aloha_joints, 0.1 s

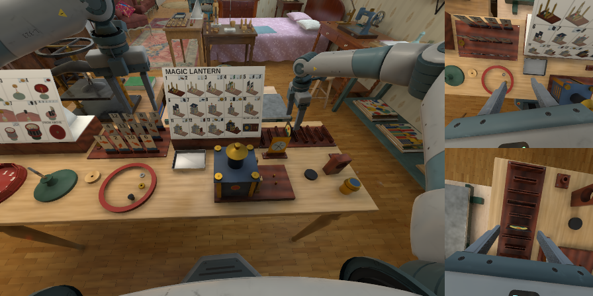R joints 103 39 -123 74 -79 74 124, 715 -392 113, -1 -14 -99, -100 4 0, 102. L joints 102 41 -82 103 -78 103 -106, 585 218 312, 0 0 -100, 18 -98 0, 68. Torso joints 707. Base. Camera 134 -6 620, 65 -5 -76, -8 -100 0
[1.784, 0.719, -1.439, 1.799, -1.357, 1.792, -1.849, 0.53, 1.804, 0.673, -2.145, 1.289, -1.386, 1.294, 2.160, 0.80, 0.707, 0.000, 0.000, 0.000]

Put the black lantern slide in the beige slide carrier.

[1.783, 0.719, -1.439, 1.799, -1.357, 1.792, -1.849, 0.53, 1.798, 0.674, -2.144, 1.287, -1.385, 1.287, 2.157, 0.80, 0.707, 0.000, 0.000, 0.000]
